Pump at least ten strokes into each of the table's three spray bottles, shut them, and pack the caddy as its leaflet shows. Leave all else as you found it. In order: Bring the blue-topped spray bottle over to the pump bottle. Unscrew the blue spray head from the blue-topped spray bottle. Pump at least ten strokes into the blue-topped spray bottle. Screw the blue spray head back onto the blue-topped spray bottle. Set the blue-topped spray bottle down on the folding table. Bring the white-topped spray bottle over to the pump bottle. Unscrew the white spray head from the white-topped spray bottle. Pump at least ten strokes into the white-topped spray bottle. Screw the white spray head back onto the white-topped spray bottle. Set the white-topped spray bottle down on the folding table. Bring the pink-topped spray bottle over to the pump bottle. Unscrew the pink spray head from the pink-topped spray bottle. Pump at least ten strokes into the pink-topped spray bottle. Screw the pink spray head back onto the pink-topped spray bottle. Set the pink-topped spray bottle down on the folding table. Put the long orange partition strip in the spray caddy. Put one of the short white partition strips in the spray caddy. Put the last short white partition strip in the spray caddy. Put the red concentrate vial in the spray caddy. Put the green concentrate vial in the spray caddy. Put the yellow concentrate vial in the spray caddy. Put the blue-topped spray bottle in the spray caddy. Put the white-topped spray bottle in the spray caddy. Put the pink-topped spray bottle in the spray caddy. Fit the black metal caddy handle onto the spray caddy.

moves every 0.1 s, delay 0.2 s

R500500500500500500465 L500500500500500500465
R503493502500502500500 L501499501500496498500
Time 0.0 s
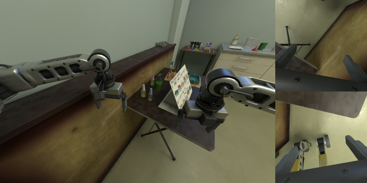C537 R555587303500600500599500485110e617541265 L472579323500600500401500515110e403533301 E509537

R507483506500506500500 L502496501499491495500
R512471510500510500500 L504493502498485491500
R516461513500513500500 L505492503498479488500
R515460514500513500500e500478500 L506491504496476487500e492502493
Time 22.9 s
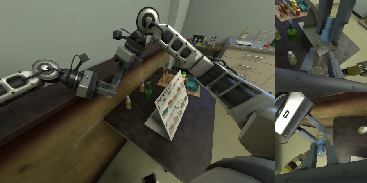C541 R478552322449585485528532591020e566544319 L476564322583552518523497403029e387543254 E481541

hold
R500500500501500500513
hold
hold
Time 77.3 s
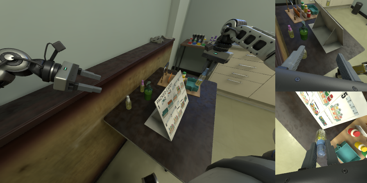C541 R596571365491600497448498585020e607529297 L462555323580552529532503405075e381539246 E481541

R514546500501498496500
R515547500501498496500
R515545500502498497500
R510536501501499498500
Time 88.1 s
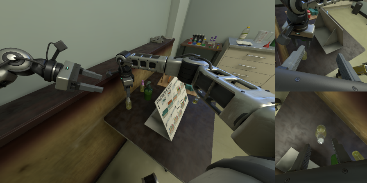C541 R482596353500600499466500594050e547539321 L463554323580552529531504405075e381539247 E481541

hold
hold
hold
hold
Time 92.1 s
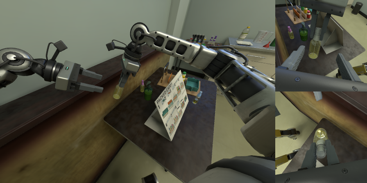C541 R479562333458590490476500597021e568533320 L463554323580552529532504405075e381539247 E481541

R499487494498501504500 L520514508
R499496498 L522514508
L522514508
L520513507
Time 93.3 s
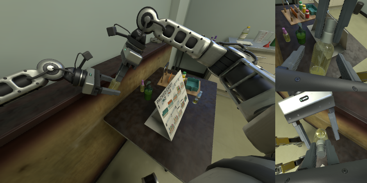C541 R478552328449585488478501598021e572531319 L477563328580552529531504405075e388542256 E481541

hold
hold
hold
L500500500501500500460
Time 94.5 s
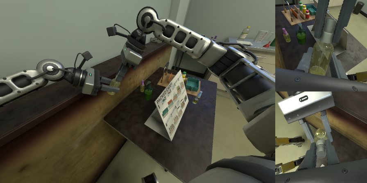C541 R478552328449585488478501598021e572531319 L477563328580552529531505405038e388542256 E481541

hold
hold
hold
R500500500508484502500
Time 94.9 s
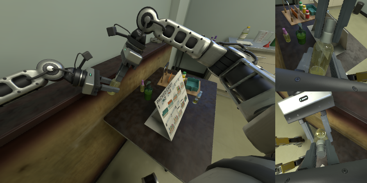C541 R478552328449585488478501598021e572531319 L477563328580552529532505405038e388542256 E481541

R500500500518469504500
R500500500523461506500
R501500500525457506500
R501500500525456506500
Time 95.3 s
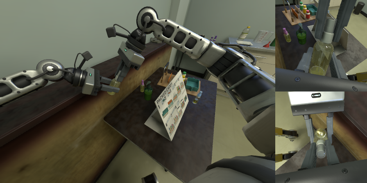C541 R478552328449585488451483586021e571532319 L477563328580552530532505405038e388542256 E481541

R500500500525457506500 L500500500500500500500
R500500500525457506500
R500500500526457506500
R501500500526457506500
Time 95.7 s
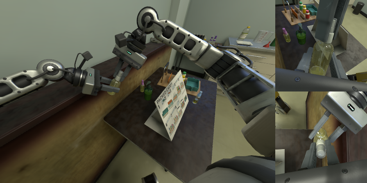C541 R478552328449585487415454526021e570534319 L477563328580552530532505405038e388542256 E481541

R501500500526457506500
R500500500526457506500
R500500500526457506500
R500500500526457506500
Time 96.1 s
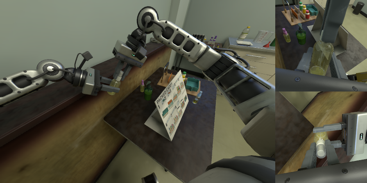C541 R478552328449585487428450452021e569536319 L477563328580552530532505405038e388542256 E481541

R501500500526457506500
R501500500526457506500
R500500500526457506500
R500500500526457506500
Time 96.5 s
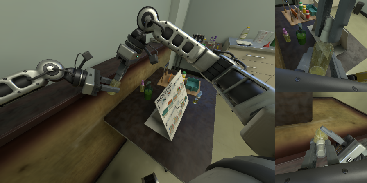C541 R478552328449585487481474405021e569538320 L477563328580552530531505405038e388542256 E481541

R500500501525457506500
R501500501525457506500
R501500500526457507500
R501500500526457507500 L500500500
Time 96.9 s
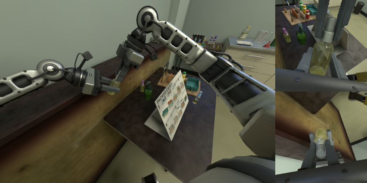C541 R478552328450585486545513412021e568539320 L477563328580552530532505405038e388542256 E481541

R500500500526457506500
R500500500526457506500
R500500500525457507500
R500500500525457507500
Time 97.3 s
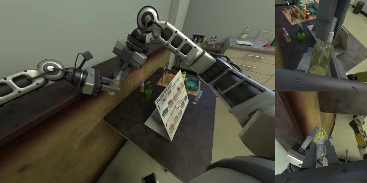C541 R478552328450586487584544468021e567541320 L477563328580552530532505405038e388542256 E481541

R500499500526457507500
R500499500526457507500
R500500500525457506500
R500500500524460506500
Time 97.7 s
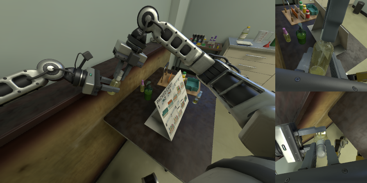C541 R478552328449585487575551542021e566542320 L477563328580552530532505405038e388542256 E481541

R500500500521465506500
R500499500512479503500
R500499500504493501500
hold
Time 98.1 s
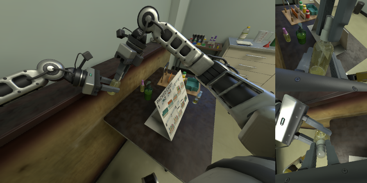C541 R479552328449585487534533588021e566543319 L477563328580552530532505405038e388542256 E481541

hold
R500500500
hold
hold
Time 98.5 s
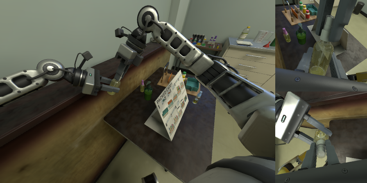C541 R478552328450585488532532589021e566543320 L477563328580552530532505405038e388542256 E481541

hold
R500500500500500500513
hold
hold
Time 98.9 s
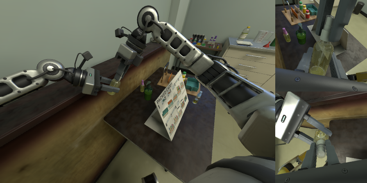C541 R478552328450585487532532589021e566543320 L477563328580552529532505405038e388542256 E481541

hold
R500500500499502500500
R500500500491514498500
R500500500483529496500
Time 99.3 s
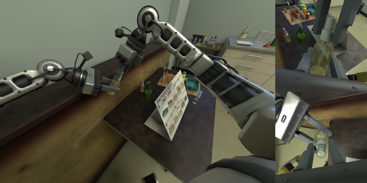C541 R478552328449585488532532589034e566543320 L477563328580552530532505405038e388542256 E481541

R500500500477538494500
R500500500474543494500
R500500500474545494500
R500500500474545493500
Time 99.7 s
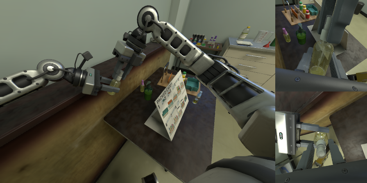C541 R478552328450585487569549554034e566542320 L477563328580552530532505405038e388542256 E481541

R500500500473545493500
R500500500473545494500
R500500500473545494500
R500500500473545494500
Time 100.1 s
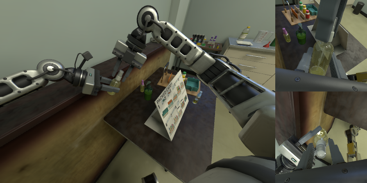C541 R478552328450585487585547478034e567541320 L477563328580552530532505405038e388542256 E481541

R500500500474545493500
R500500500474544493500
R500500500473545494500e503493500
R501500500473545494500
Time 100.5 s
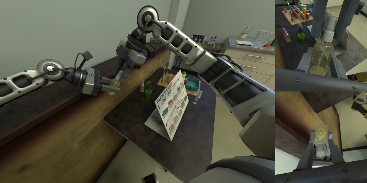C541 R478552328450586488550517415034e567540320 L477563328580552530532505405038e388542256 E481541

R501500500474545494500
R500500500473545493500
R500500500473545493500
R500500500474545494500
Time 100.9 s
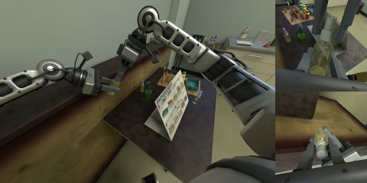C541 R479552328449585488484477404034e569538319 L477563328580552530532505405038e388542256 E481541

R500500500474545494500
R500500500473544493500
R500500500475541494500
R500500500478537495500
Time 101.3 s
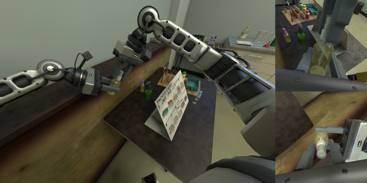C541 R479552328449585488428450452034e570536319 L477563328580552530532505405038e388542256 E481541

R500500500486524496500
hold
hold
hold
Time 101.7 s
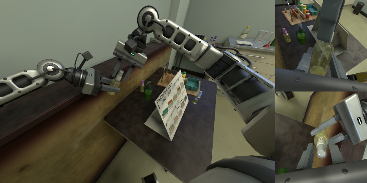C541 R479552328450585487414449502034e570535319 L477563328580552530532505405038e388542256 E481541

hold
R500500500500500500466
hold
hold
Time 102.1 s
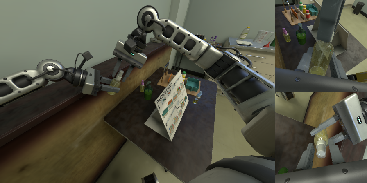C541 R479552328450585487414449501033e570535319 L477563328580552530532505405038e388542256 E481541

hold
R500500500501499501500
R500500500507487502500
R500500500516472504500
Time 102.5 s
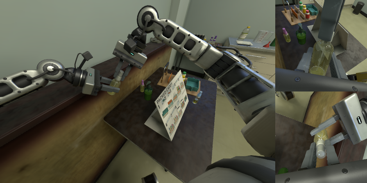C541 R479552328450585487414449501021e570535319 L477563328580552529532505405038e388542256 E481541

R500500500523462506500
R500500499525457506500
R500500500526456506500
R500500500526455507500
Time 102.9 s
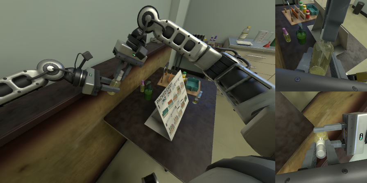C541 R479552328449585488428450451021e570536319 L477563328580552530532505405038e388542256 E481541

R500500500526455507500
R500500500527455506500
R500500499527455506500
R500500499526455506500
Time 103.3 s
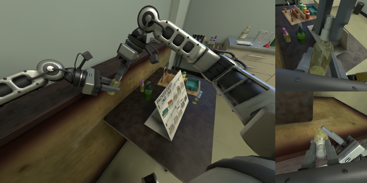C541 R479552328449585488484476404021e569538319 L477563328580552530532505405038e388542256 E481541

R500500500526455506500
R500500500527455506500
R500500500527455506500
R501500500527455506500
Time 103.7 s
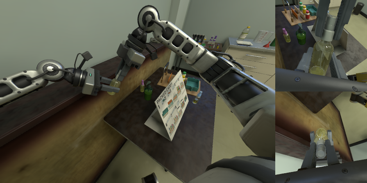C541 R479552328449585487549517415021e568539319 L477563328581551530532505405038e388542256 E481541

R501500500527455506500
R500500500527455506500
R500500500527455506500
R500500500527455506500
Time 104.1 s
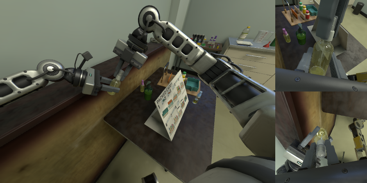C541 R479551328449585487585548477021e568541319 L477563328581551530532505405038e388542256 E481541

R500500500527455506500
R500500500527456506500
R500500500526458506500
R500500500524462505500
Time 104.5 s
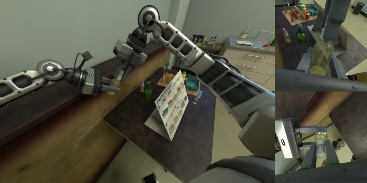C541 R479551328449585487568550554021e567542319 L477563328581551530532505405038e388542256 E481541

R501498500515475503500
R502497500
R502497500501498500500
hold
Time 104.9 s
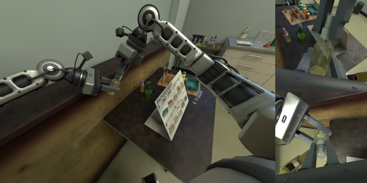C541 R479551328450585487532532589021e566542320 L477563328580552529532505405038e388542256 E481541

hold
hold
hold
hold
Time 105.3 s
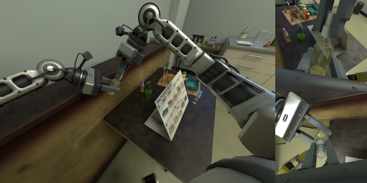C541 R479550328450586487531532589021e566542320 L477563328580552529532505405038e388542256 E481541

hold
hold
hold
hold
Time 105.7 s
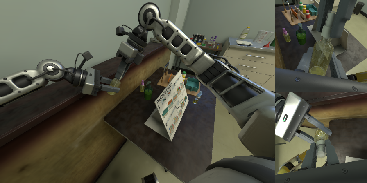C541 R479550328450586487532532589021e566542320 L477563328580552529532505405038e388542256 E481541

hold
hold
hold
R504492501
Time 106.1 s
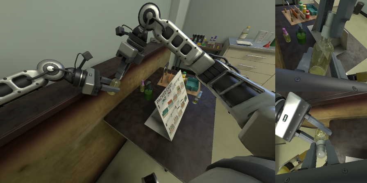C541 R479550328450586487532532589021e566542320 L477563328580552529532505405038e388542256 E481541

R509483502
R514475502
R517469502
R518467503
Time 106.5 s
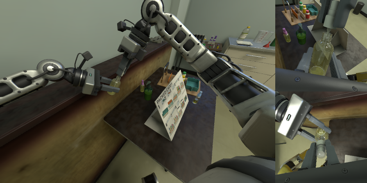C541 R482546329450586487532532589021e567540320 L477563328580552530532505405038e388542256 E481541

R518470505499502500500
R518489514496508501500
R519510524494515501500 L501501501
R519525531491519501500 L506509506498497501500
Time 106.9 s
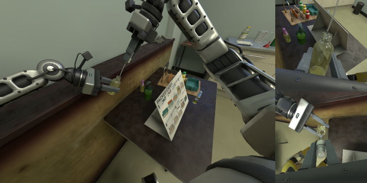C541 R490532331449585488534533588021e569533320 L477563328580552530532505405038e388542256 E481541

R518531533490521501500 L512518512496493503500
R518535534490522501500 L518527519495489504500
R518535534490522501500 L522534524495487505500e521492523
R518534534489522502500 L524536525495486505500
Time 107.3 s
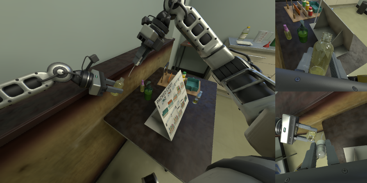C541 R498544345445583492557545569021e577538317 L481568332577555533538502408038e390542259 E481541

R518534533489522503500 L524536525495485504500
R518534533489522503500 L524537525495484504500
R518534534488521503500 L524536525496484503500
R518534534488521503500 L524536526497483503500
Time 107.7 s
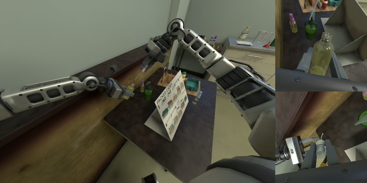C541 R506560359440580497573557538021e583545313 L491585343565563543557498418038e401540270 E481541

R517533532489520503500 L523535525498484503500
R513529524491515502500 L519529520499487502500
R508524515495509501500 L514522515499490501500
R503513507498504501500 L507511508500494500500
